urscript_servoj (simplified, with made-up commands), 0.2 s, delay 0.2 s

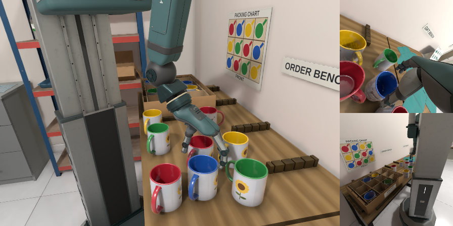R joints -15 81 115 -52 -3, 438 115 124, 1 -4 -100, 95 30 0, 91, tips 15 -7 124, 21 100 125, 4 100 126. Torso joints 963. Base. Camera 743 -205 442, -74 54 -41, 60 80 -5
servoj([-0.2613, 1.4085, 2.0017, -0.9122, -0.0608])
rq_move(12)
set_thumb([0.015, -0.007, 0.124])
set_index([0.021, 0.100, 0.125])
set_middle([0.004, 0.100, 0.126])
set_torso([0.963])
set_base([0.000, 0.000, 0.0000])

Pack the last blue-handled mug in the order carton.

servoj([-0.2615, 1.4900, 1.9208, -0.9135, -0.0608])
set_thumb([0.015, -0.006, 0.124])
set_base([0.000, 0.000, -0.0004])
